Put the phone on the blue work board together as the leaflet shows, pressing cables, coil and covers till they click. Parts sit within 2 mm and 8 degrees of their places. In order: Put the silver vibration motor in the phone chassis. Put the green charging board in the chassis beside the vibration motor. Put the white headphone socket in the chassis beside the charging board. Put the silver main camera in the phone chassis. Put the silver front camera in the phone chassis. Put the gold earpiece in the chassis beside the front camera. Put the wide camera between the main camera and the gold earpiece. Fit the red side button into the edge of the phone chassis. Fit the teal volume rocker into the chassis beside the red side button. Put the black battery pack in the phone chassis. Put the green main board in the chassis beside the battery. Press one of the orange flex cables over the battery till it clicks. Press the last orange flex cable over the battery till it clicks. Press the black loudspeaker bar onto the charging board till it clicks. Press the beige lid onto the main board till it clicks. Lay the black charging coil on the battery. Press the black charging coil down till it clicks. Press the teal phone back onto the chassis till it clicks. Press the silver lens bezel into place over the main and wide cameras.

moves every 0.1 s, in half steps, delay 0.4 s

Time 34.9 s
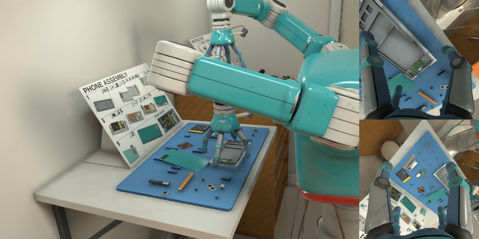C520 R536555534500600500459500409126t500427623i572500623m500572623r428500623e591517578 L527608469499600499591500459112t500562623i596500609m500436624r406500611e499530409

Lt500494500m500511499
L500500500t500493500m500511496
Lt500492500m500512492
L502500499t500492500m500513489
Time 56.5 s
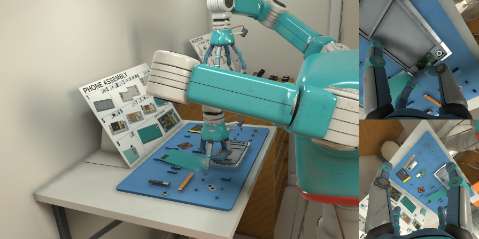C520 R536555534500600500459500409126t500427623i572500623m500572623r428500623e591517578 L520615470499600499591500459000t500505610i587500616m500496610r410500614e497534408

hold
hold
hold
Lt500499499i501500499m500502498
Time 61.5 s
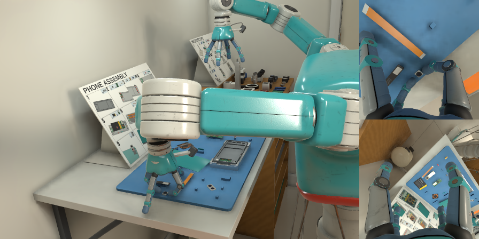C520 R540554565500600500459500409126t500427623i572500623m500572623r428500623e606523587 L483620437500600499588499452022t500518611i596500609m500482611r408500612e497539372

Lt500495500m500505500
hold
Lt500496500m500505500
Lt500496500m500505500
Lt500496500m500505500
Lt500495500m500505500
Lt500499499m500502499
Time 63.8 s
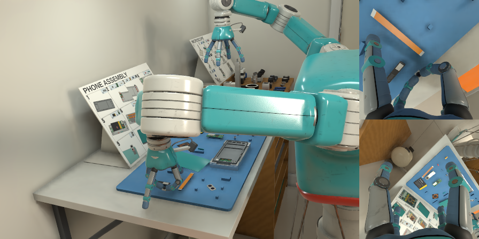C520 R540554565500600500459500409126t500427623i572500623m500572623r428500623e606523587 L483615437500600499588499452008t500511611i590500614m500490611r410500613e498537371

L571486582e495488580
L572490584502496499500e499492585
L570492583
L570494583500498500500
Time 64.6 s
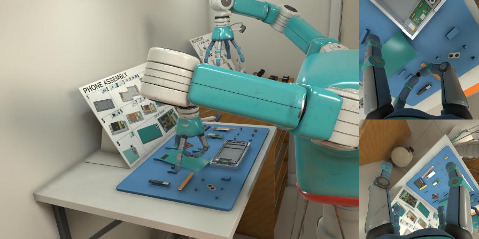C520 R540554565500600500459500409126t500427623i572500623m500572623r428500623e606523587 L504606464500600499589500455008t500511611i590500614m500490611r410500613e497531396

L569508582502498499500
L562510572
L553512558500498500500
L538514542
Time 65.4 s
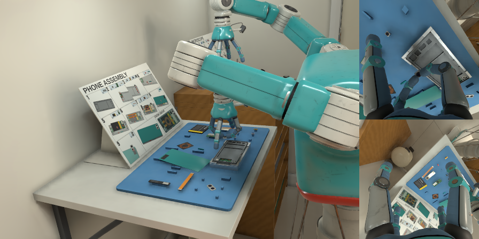C520 R540554565500600500459500409126t500427623i572500623m500572623r428500623e606523587 L532609500500600498591499458008t500511611i590500614m500490611r410500613e510535437

L502504499
hold
hold
hold
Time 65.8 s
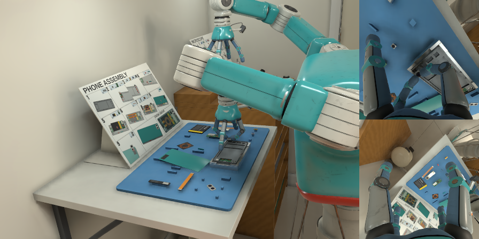C520 R540554565500600500459500409126t500427623i572500623m500572623r428500623e606523587 L534612502500600498591500459008t500511611i590500614m500490611r410500613e511536438

L502500499501498502500
L500502500
L500502500
hold
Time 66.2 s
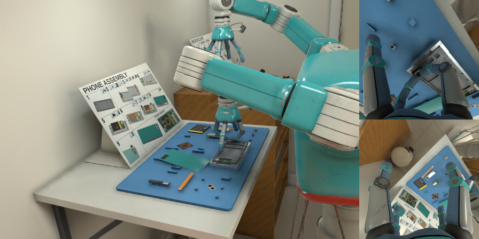C520 R540554565500600500459500409126t500427623i572500623m500572623r428500623e606523587 L534613502500600498591500458008t500511611i590500614m500490611r410500613e511537439

L502500499
hold
hold
hold
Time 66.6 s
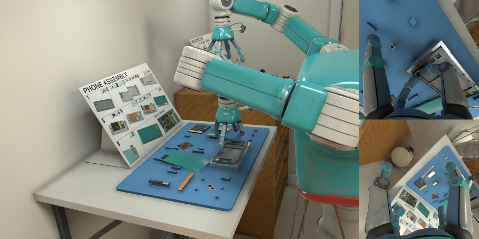C520 R540554565500600500459500409126t500427623i572500623m500572623r428500623e606523587 L534614502499600499591501459008t500511611i590500614m500490611r410500613e511537439

L502496499
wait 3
L502496499
L502496499500502500500
hold
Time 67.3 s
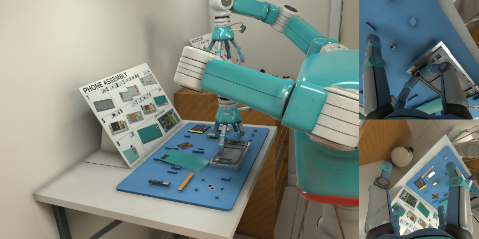C520 R540554565500600500459500409126t500427623i572500623m500572623r428500623e606523587 L534614502499600499591500459008t500511611i590500614m500490611r410500613e511537439

hold
L503496501m500501500
Lt500499500
Lt500501500m500499500
L502498499t500503500m500498499
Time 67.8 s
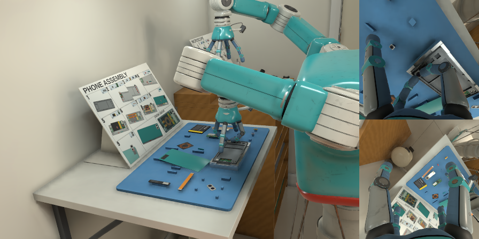C520 R540554565500600500459500409126t500427623i572500623m500572623r428500623e606523587 L534614502499600499591500458008t500511611i590500614m500490611r410500613e511537439

Lt500504500m500496500
Lt500508500i503500498m500491500r497500498
Li504500496r496500497
Li505500496r495500496
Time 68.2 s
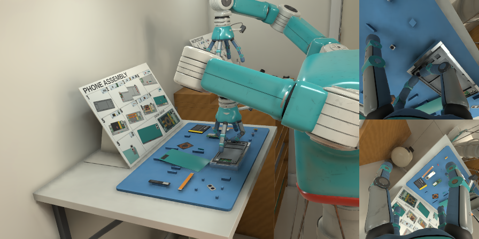C520 R540554565500600500459500409126t500427623i572500623m500572623r428500623e606523587 L534614502499600499591500458008t500511611i590500614m500489611r410500613e511537439

Lr496500497
hold
Li501500499
hold
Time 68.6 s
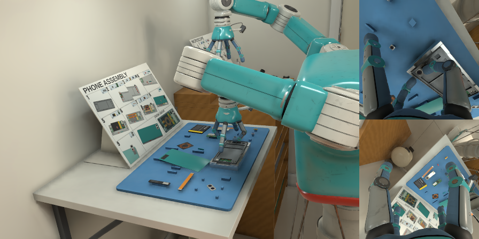C520 R540554565500600500459500409126t500427623i572500623m500572623r428500623e606523587 L534614502499600499591500458023t500519611i592500612m500482611r407500612e511537439

hold
Ri502500499r498500499
Ri508500496r492500496 Li502500498
Ri516500491r484500491
Ri516500491r484500491
Ri514500491r486500491
Ri510500493r490500493
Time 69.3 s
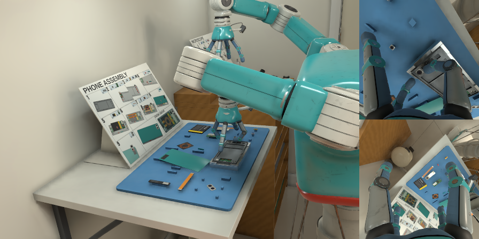C520 R540554565500600500459500409126t500427623i573500623m500572623r427500623e606523587 L534614502499600499591500458026t500520611i594500610m500480611r404500609e511537439

Ri508500494r492500494
hold
hold
Rt500508500m500492500 L501482497500498500500
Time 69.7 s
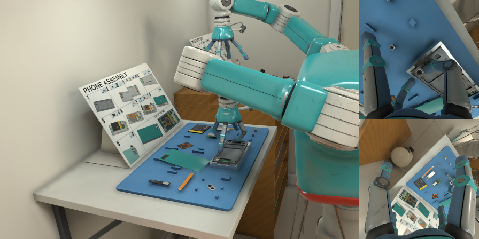C520 R540554565500600500459500409126t500427623i588500615m500572623r412500615e606523587 L534614502499600499591500458026t500520611i594500610m500480611r404500609e511537439

Rt500512500m500488500 L496464493500492500500
Rt500512500m500489500 L481450482500472500500
R501498497t500509499m500490499 L465446466500452500500
R501502487t500507500m500490500 L453452454500440500500
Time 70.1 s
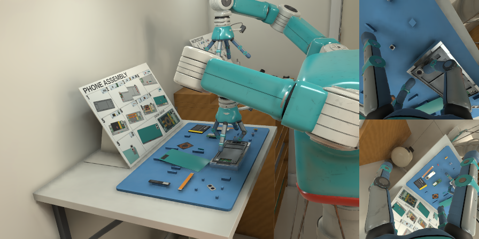C520 R540554565500600500459500409126t500427623i596500609m500572623r404500609e606523587 L534614502499600499591500458026t500520611i594500610m500480611r404500609e511537439

R503506472t500505500m500489500e498494497 L447460449500434500500e482460440
R502516448t500505500m500488500e494492494 L444466444498432501500
R503528428501502502500t500506500m500489499 L442470442498432501500
R504542418502502503500t500507500m500489496 L435474438500430500500
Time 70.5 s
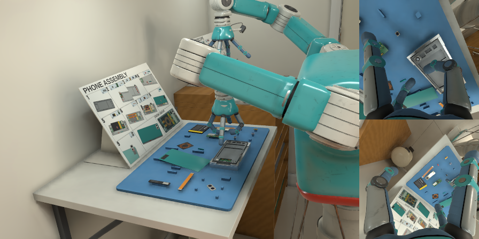C520 R540554565500600500459500409106t500440623i596500608m500560624r404500608e606523587 L530605498499600499597500477026t500520611i594500610m500480611r404500609e509531433

R501554415501500504500t500508500m500488492 L430476434500430500500
R502562417502500506500t500508500m500486489 L428478430500434500500
R504568423502500506500t500508498m500488491 L426480429500438500500
R504574430502500506500t500508495m500489494 L425482427500442500500e496486428
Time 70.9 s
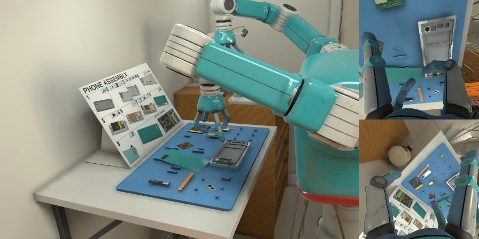C520 R541560553499600501459501409084t500448623i596500608m500545623r404500608e603522586 L516597485499600498594501533026t500520611i594500610m500480611r404500609e504522415

R503580436501500504500t500510492m500490498 L425486430498450501500
R503586443501500504500t500511490m500487500e452522486 L425486430498460501500
R502588448503500505500t500511492m500489500e452522486 L430488431500470500500
R503590457t500509495m500495500 L442490442500480500500
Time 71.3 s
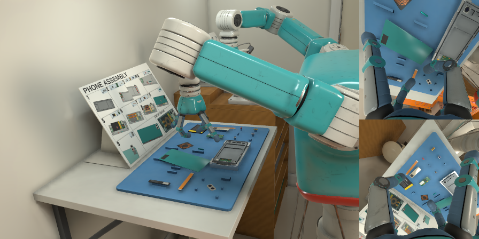C520 R541572537496600502459500409061t500457623i596500608m500531613r404500608e597524584 L503593471500600499571500570026t500520611i594500610m500480611r404500609e502520402

R503588469501500504500t500507498m500496499 L457494457498490501500
R502576482t500505500 L470496472498496501500
R502562489t500505500 L481496482500498500500
R501542494t500506500m500499500 L491496489
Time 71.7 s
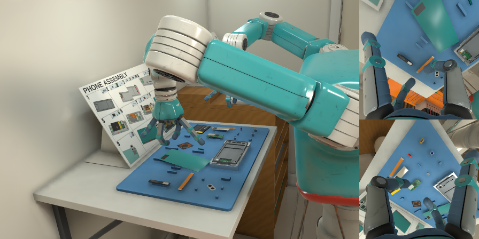C520 R541591525492600504459501409036t500470613i596500608m500519612r404500608e587528581 L487591456501600499546501589026t500520611i594500610m500480611r404500609e502519388

R502528499t500505500
R503516501t500505500
R500508500t500500499m500499500
R502504499t500502498i499500501m500495497r501500501
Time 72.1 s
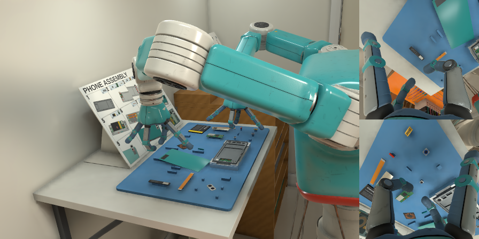C520 R541608520490599505459500409025t500477611i596500608m500516611r404500608e579537579 L479591449501600499541501591026t500520611i594500610m500480611r404500609e501520383

Rt500502500i499500500m500500501r501500500
Rt500503499m500497498
R500498500t500505498i497500502m500494496r503500502
Rt500501501i502500498m500502501r498500498
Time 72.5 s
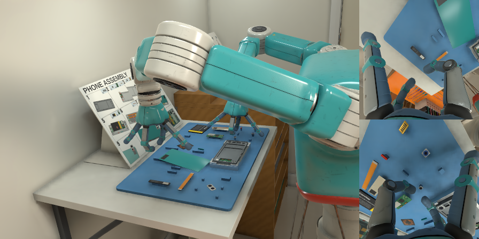C520 R541613520490599505459500409019t500483611i596500608m500515611r404500608e578540579 L479590448501600499541501591026t500520611i594500610m500480611r404500609e501520382

Ri502500498r498500498
Ri505500496m500505503r495500496
hold
hold
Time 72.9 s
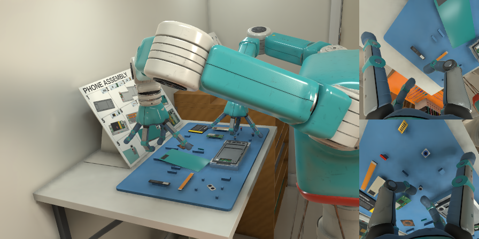C520 R541614520490599505459500409013t500485610i593500612m500512609r407500612e578541579 L479590448501600499541501591026t500520611i594500610m500480611r404500609e501520382

hold
R503502498
R507508496
R505512497
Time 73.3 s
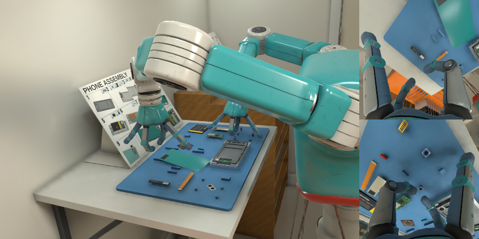C520 R541614520490599505459500409016t500485611i594500611m500515611r406500611e578541579 L479590448501600499541501591026t500520611i594500610m500480611r404500609e501520382

R503512498
R502508499
R502504499
hold
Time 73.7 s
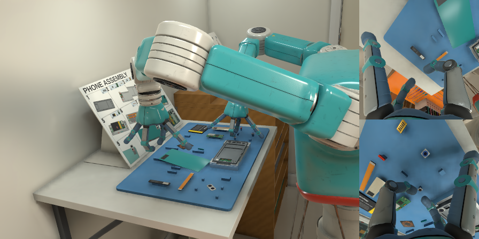C520 R541615519490599505459500409016t500485611i596500609m500515611r404500609e577542579 L479590448501600499541501591026t500520611i594500610m500480611r404500609e501520382

hold
hold
Rt500505500m500495500
hold
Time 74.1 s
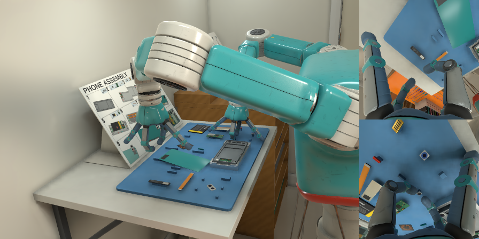C520 R541617519490599505459500409016t500485611i596500609m500515611r404500609e577543579 L479590448501600499541501591026t500520611i594500610m500480611r404500609e501520382

Rt500505500m500495500
Rt500505500m500495500
Rt500505500m500495500
Rt500505500m500495500
Rt500501499m500499499
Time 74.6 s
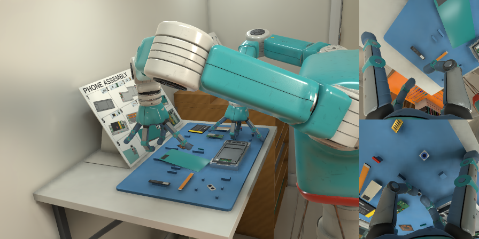C520 R541617519490599505459500409008t500490611i596500609m500511611r404500609e577543579 L479590448501600499541501591026t500520611i594500610m500480611r404500609e501520382

Rt500502498i499500501m500497497r501500501
Ri498500502r502500502
hold
Ri498500502r502500502
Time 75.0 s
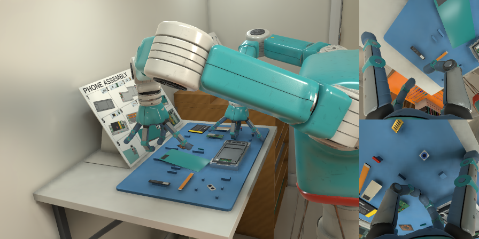C520 R541617519490599505459500409002t500493612i596500609m500509613r404500609e577543579 L479590448501600499541501591026t500520611i594500610m500480611r404500609e501520382

hold
hold
R502490499
R502480499
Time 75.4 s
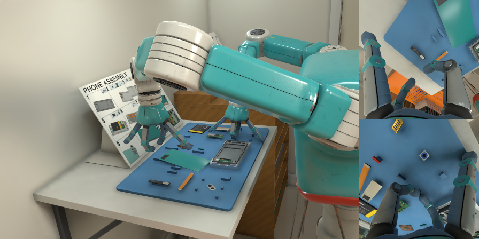C520 R541617519490599505459500409003t500493612i594500611m500509612r406500611e577543579 L479590448501600499541501591026t500520611i594500610m500480611r404500609e501520382

R502466499
R502458496
R504462488e498474489
R507470471e485478481
R511482445e463488467
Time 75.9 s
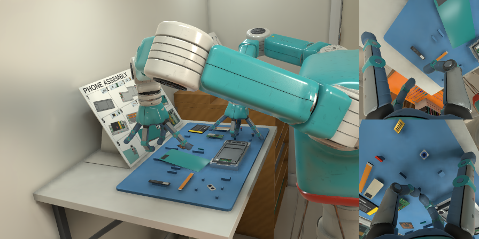C520 R541614519490599505459500409003t500493612i593500611m500509612r407500611e578541579 L479590448501600499541501591026t500520611i594500610m500480611r404500609e501520382

R515492425e447492449
R515500425
R514508438
R508514461
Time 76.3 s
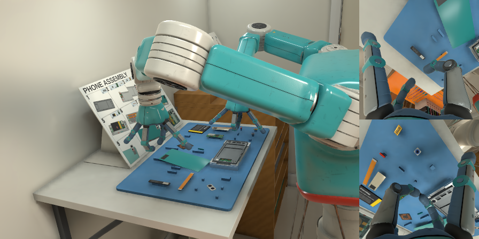C520 R542608515490599505459500409003t500493612i593500611m500509612r407500611e577537577 L479590448501600499541501591026t500520611i594500610m500480611r404500609e501520382

R505518482
R501516494
R502510499
R502504499
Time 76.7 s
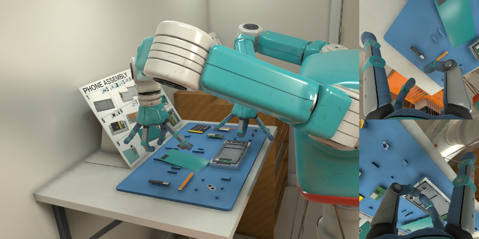C520 R545609500490599505459500409003t500493612i593500611m500509612r407500611e566536567 L479590448501600499541501591026t500520611i594500610m500480611r404500609e501520382

R502502499
R503500501501500502500
hold
hold
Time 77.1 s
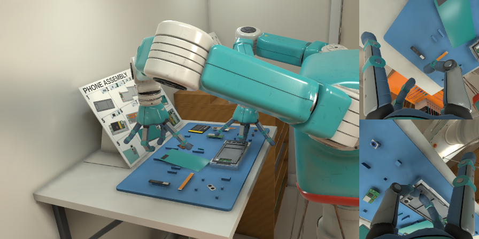C520 R545612499490599504459500409003t500493612i593500611m500509612r407500611e564538565 L479590448501600499541501591026t500520611i594500610m500480611r404500609e501520382

hold
R499500498
R499502498
hold
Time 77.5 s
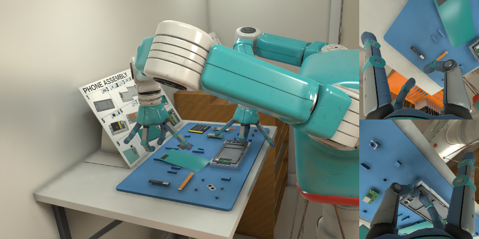C520 R546613499489599505459500409003t500493612i593500611m500509612r407500611e564539565 L479590448501600499541501591026t500520611i594500610m500480611r404500609e501520382

R502500499
hold
hold
hold
hold
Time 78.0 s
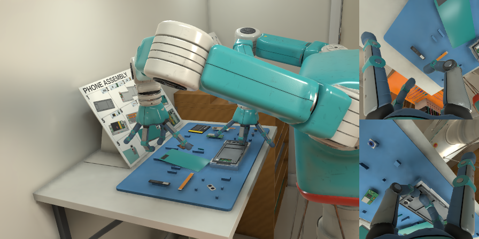C520 R545613499489599505459500409003t500493612i593500611m500509612r407500611e563539564 L479590448501600499541501591026t500520611i594500610m500480611r404500609e501520382

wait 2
Rt500501499m500498499
Rt500499500m500499500
Rt500498500m500502500
Rt500497500m500503500
Rt500493500i501500499m500507500r499500499
Rt500489500i502500498m500510500r498500498
hold
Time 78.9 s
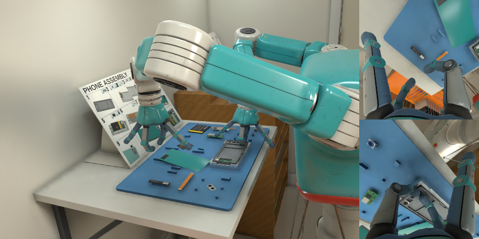C520 R545613499489599505459500409003t500493612i593500611m500509612r407500611e563539564 L479590448501600499541501591026t500520611i594500610m500480611r404500609e501520382

Ri503500497r497500497
hold
hold
Rm500500499r498500498
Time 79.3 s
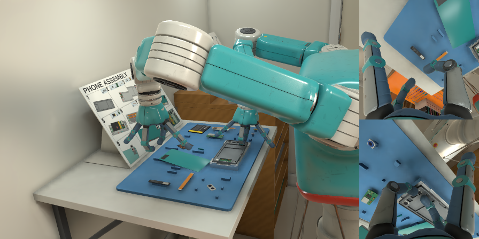C520 R545613499489599505459500409015t500486612i593500611m500514612r407500611e563539564 L479590448501600499541501591026t500520611i594500610m500480611r404500609e501520382

hold
Rt500500499
Rr498500498
hold
Rr498500498
Rr498500498
R502490499t500505500m500496500r495500496
R502478499
R504470507m500496500
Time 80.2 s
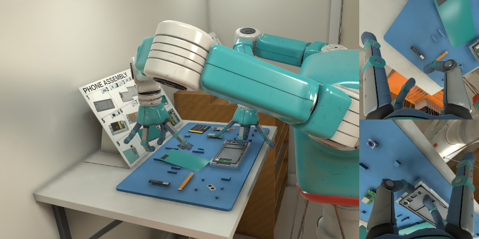C520 R545613499489599505459500409026t500480611i593500611m500519611r409500613e563539564 L479590448501600499541501591026t500520611i594500610m500480611r404500609e501520382

R511472517499500498500t500503498i502500498m500493497r498500498
R520476534498500497500t500501500i503500497m500499500r499500499
R531482558498500494500t500503498i502500498m500494497
R542488578498500494500t500498501i504500497m500501501r498500498
R547494586497500492500t500499501m500502501r497500497
